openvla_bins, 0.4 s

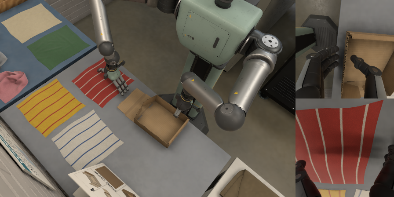R -210 -94 1401, -14 47 87, 77 60 -20, 126, tips 0 -102 125, 23 102 129, 0 101 129, -23 102 129. L 173 79 1309, -13 55 82, -61 61 -51, 29, tips 0 24 145, 23 -24 146, 0 -23 147, -23 -24 146. Base. Camera 1202, 8 -50 -86

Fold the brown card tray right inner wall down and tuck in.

128 128 128 128 128 128 255 128 128 128 128 128 128 128 128 128 128 128 128 128 128 128 128 128 128 31 128 124 128 128 132 128 128 133 128 128 132 128 128 128 128
